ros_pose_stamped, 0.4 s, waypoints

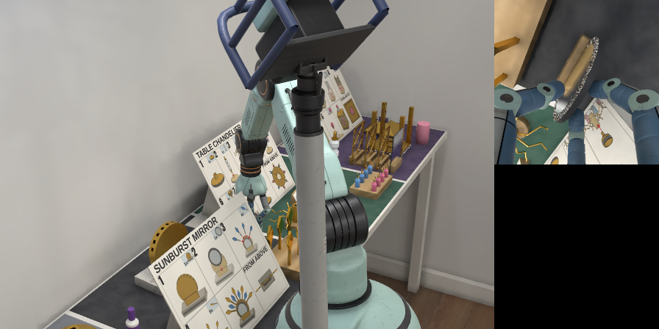R 388 -327 109, 0 1 -100, 100 0 0, 29, tips 0 -23 146, 19 11 146, -20 11 146. Base. Camera -514 1253 1153, 45 -78 -43, -87 -50 -1
pose: {position: {x: 0.3880, y: -0.3269, z: 0.1085}, orientation: {x: -0.707, y: -0.708, z: 0.000, w: 0.004}}
gripper: {position: 0.0293}
thumb: {thumb_x: 0.0000, thumb_y: -0.0229, thumb_z: 0.1464}
index: {index_x: 0.0194, index_y: 0.0111, index_z: 0.1464}
middle: {middle_x: -0.0198, middle_y: 0.0113, middle_z: 0.1464}
base: {forward: 0.0000, left: 0.0000, turn_left: 0.000}

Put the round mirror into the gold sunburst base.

pose: {position: {x: 0.3880, y: -0.3270, z: 0.1087}, orientation: {x: -0.707, y: -0.708, z: 0.000, w: 0.004}}
gripper: {position: 0.0192}
thumb: {thumb_x: 0.0000, thumb_y: -0.0169, thumb_z: 0.1464}
index: {index_x: 0.0154, index_y: 0.0091, index_z: 0.1464}
middle: {middle_x: -0.0158, middle_y: 0.0093, middle_z: 0.1464}
